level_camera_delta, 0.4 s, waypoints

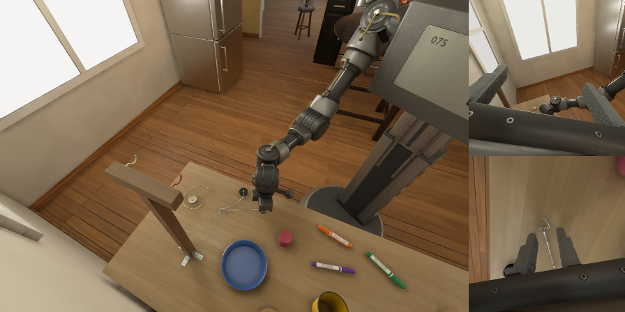R 81 777 379, 0 100 0, 1 0 -100, 28. L 391 128 209, -75 7 65, 62 39 68, 110. Camera 812, -3 77 64, 100 4 0

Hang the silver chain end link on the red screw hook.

R501520504500521500500 L500500500
